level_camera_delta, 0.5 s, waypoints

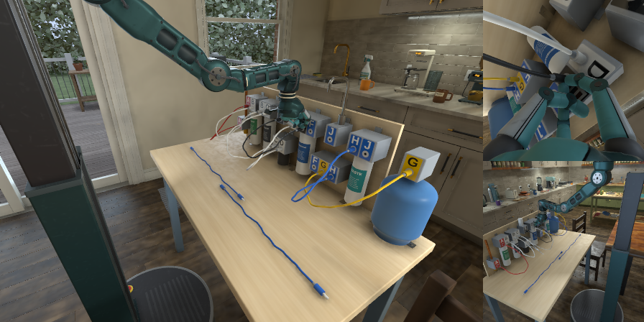R 239 322 912, 52 76 39, 61 -65 45, 14, tips 0 29 107, 10 6 151, -5 3 146. Base. Camera 579, 0 46 89, 100 0 0

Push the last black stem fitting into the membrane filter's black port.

R497507499500501501502t500500500i485491491m516491488 B500500500
